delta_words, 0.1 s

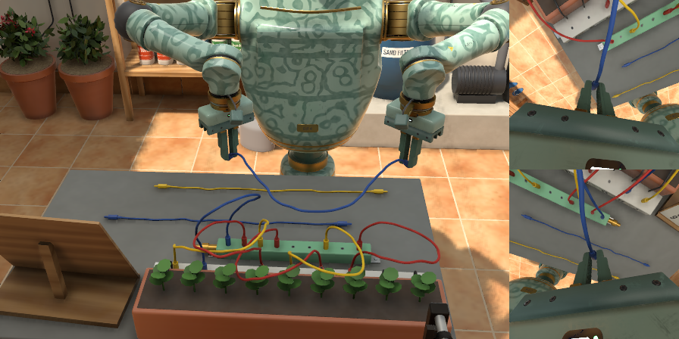R -82 739 1130, 0 100 -1, -85 0 -52, 11. L 302 730 1070, -2 100 -1, -71 -1 71, 11. Base. Camera 993, -2 57 82, 100 3 0

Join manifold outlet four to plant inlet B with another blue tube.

R right 41 down 7 near 14 tipnear 8 cw 3 tipright 5 close 11 L left 3 down 5 near 23 tipnear 7 ccw 1 tipleft 6 close 11 B500500500
